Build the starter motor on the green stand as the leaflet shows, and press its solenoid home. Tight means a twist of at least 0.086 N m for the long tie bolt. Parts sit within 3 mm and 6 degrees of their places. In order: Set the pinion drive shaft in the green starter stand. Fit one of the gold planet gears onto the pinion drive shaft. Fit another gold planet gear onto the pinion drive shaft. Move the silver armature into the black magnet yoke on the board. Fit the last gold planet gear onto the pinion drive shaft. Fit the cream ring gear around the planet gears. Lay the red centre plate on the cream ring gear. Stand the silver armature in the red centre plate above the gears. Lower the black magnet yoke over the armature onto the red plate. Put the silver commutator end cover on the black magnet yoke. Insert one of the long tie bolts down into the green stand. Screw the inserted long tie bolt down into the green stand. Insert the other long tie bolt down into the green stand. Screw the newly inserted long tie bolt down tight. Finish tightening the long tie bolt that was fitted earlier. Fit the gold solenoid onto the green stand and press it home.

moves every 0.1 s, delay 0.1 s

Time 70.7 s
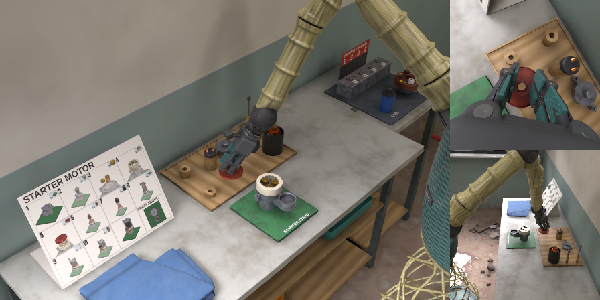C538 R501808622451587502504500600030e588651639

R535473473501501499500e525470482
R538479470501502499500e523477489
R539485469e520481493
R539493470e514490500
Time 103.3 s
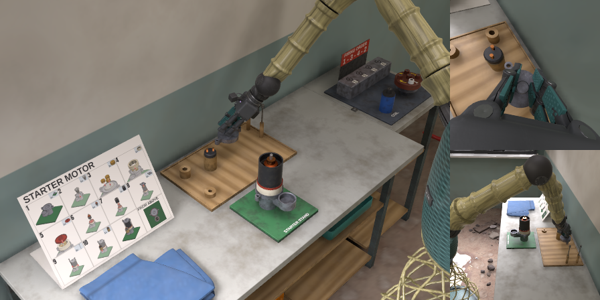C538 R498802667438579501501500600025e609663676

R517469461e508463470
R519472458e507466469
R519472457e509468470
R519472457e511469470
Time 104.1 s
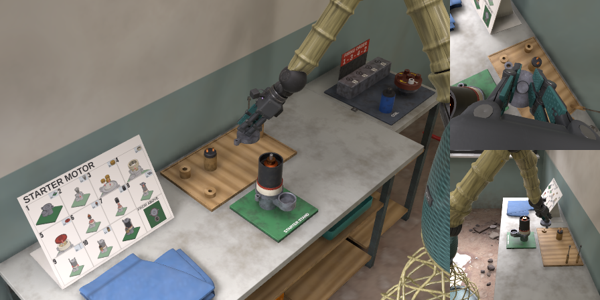C538 R515777631439579501502500600025e620635650

R519473458e516472459
R519474458e518473457
R519475458
R518482457
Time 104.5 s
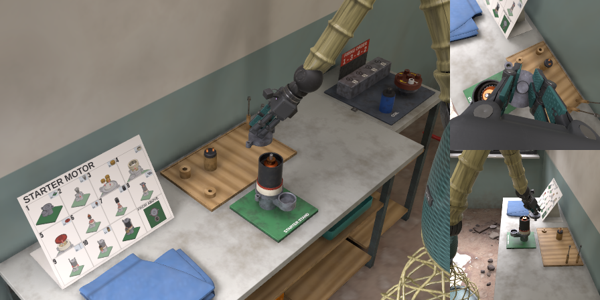C538 R524766612439579501502500600025e628623631

R517491460
R512504473
R505513487
R501511497
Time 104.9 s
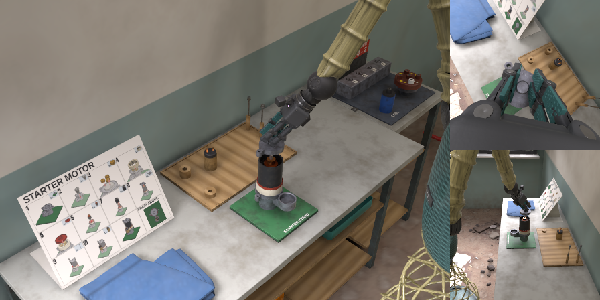C538 R530767600439579501502500600025e627621626

hold
hold
R501498498
hold
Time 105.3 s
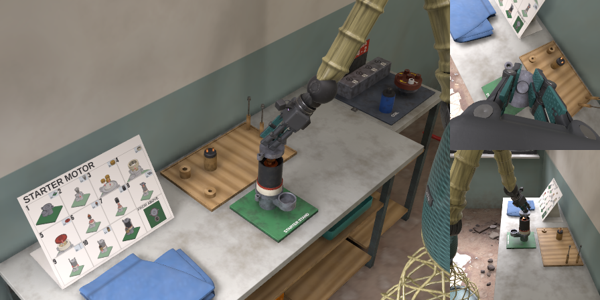C538 R530767600439579501501500600025e627622628

hold
R500500500
R500500500
hold
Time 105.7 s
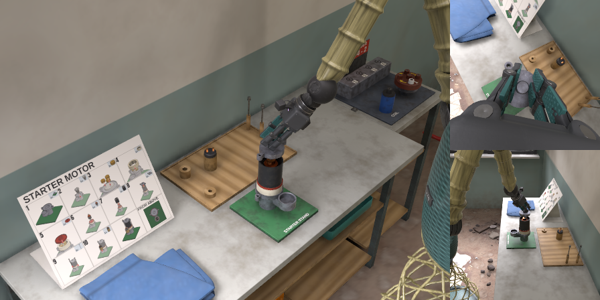C538 R530768600439579501501500600025e626622628

hold
hold
hold
hold
R500501500
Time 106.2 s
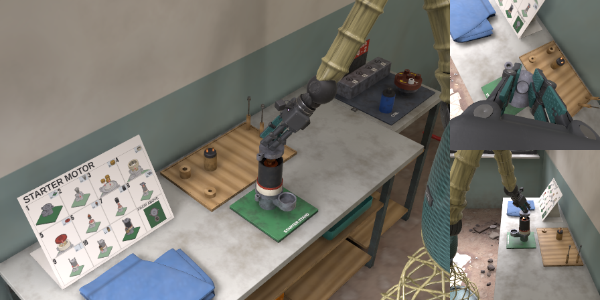C538 R530768600439579501501500600025e626622628

R500502500
R500503499
R500504499
R500505499
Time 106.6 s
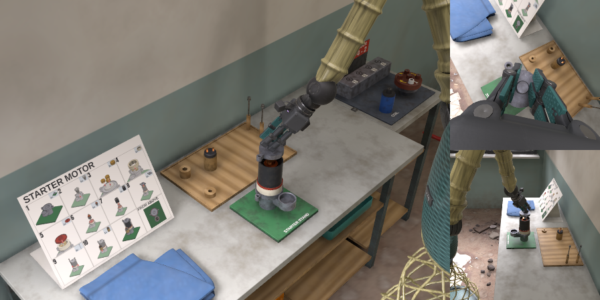C538 R530769600439579501501500600025e625623630

R501505500
R501504500
R500504500
R500504499
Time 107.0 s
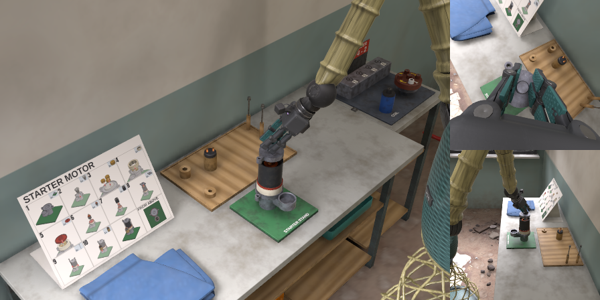C538 R530772600439579501501500600025e623625632

R500505499e495502499
R501505500e495502499
R501504500501500500500e495503503
R500504500e495504505
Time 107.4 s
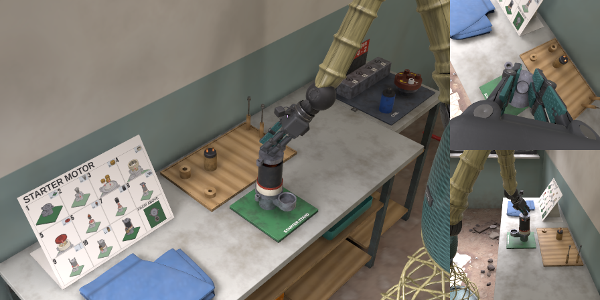C538 R530774600439579501501499600025e620626633

R500505500e496504505
R500504499e496504505
R500504499e496504504
R500505500e495504504
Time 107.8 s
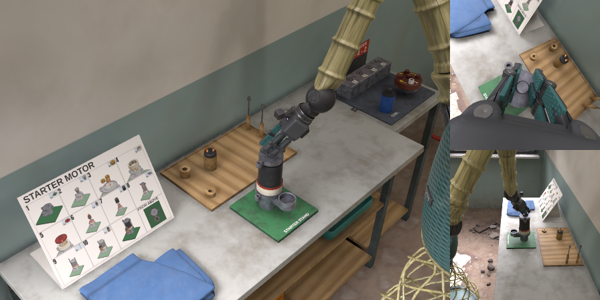C538 R530776600439579501501499600025e618628635

R500504500e496503504
Re498501502
hold
hold
R500500500
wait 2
